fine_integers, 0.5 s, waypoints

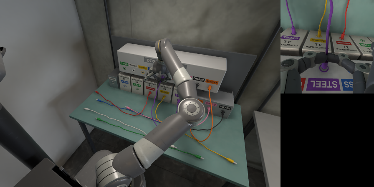R 716 93 1059, 22 10 -97, -19 98 5, 0, tips 0 -13 159, 30 108 169, 0 8 161, -30 108 169. Base. Camera -73 -213 1648, 65 40 -65, 50 -86 -2
71633,9336,105893,-2741,28919,1108,0,0,-1323,15920,3034,10829,16922,0,821,16105,-3034,10831,16915,0,0,0

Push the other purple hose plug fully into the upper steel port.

73810,9463,105643,-2765,28893,1094,0,0,131,14916,3034,10486,17107,0,-1421,14554,-3034,10487,17100,-32,0,-3
